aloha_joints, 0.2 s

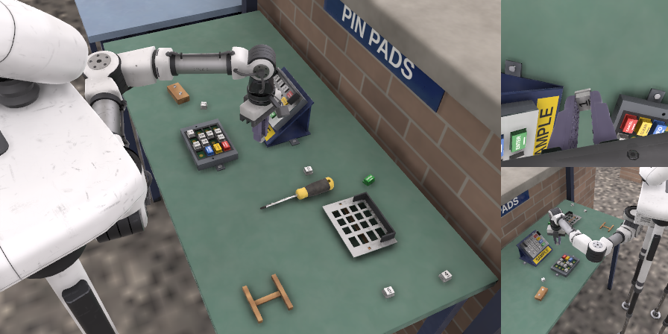R joints -70 97 84 110 -99 -92 38, 689 114 78, 0 -1 -100, -98 -20 0, 15. Torso joints 629. Base. Camera 107 -564 913, 43 53 -73, 78 -62 1
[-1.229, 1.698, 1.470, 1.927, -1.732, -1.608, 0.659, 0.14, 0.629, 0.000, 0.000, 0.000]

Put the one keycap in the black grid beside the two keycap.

[-1.375, 1.665, 1.452, 1.923, -1.704, -1.639, 1.096, 0.09, 0.630, 0.000, 0.000, 0.000]
